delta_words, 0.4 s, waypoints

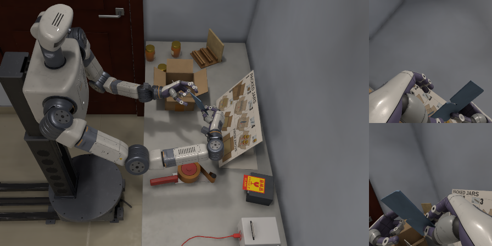R 178 1263 972, -50 37 78, 69 -38 62, 0, tips 15 38 124, 24 52 126, 7 52 125, -10 42 56, -22 42 51. L 112 1259 1041, 79 4 -62, -57 42 -71, 61, tips 15 -8 125, 23 -84 125, 6 -85 125, -10 -40 66, -22 -39 60. Base. Camera 1550, 6 81 58, 100 -7 0

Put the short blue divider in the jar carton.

R left 2 down 4 away 12 tipnear 6 ccw 4 tipright 11t501512496i499494498m499494497r500500500l501499500 L up 13 away 67 tipaway 12 ccw 2 tipleft 7 open 1t500501500i500500500m500500500r500500500l500500500 B500500500
